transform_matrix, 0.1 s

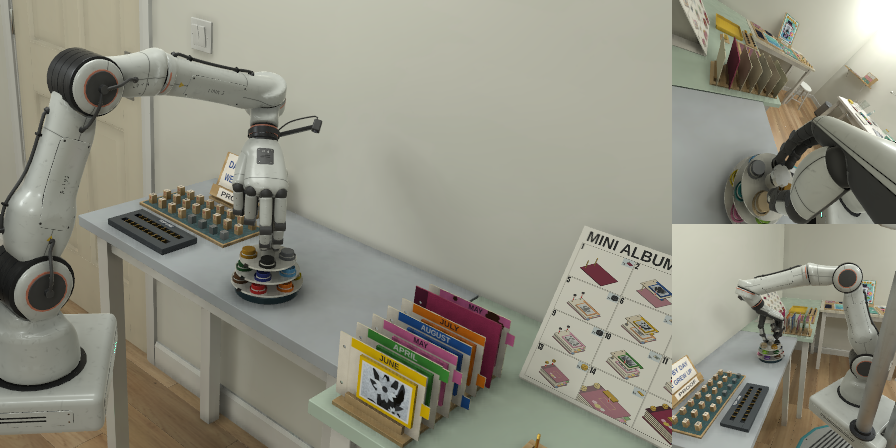R 496 182 927, -1 0 -100, -7 -100 0, 45, tips 22 34 176, 34 100 178, 9 100 178, -14 58 93, -31 57 82. Base. Camera 333 -1245 1595, 19 90 -40, 98 -17 8
matrix: 0.997 -0.072 -0.012 0.496 -0.072 -0.997 0.003 0.182 -0.012 -0.002 -1.000 0.927; gripper: 0.045; thumb: 0.022 0.034 0.176; index: 0.034 0.100 0.178; middle: 0.009 0.100 0.178; ring: -0.014 0.058 0.093; little: -0.031 0.057 0.082
base: 0.000 0.000 0.000

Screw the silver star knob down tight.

matrix: 0.928 0.372 -0.004 0.495 0.372 -0.928 -0.003 0.183 -0.005 0.002 -1.000 0.928; ring: -0.014 0.058 0.094; little: -0.031 0.056 0.084
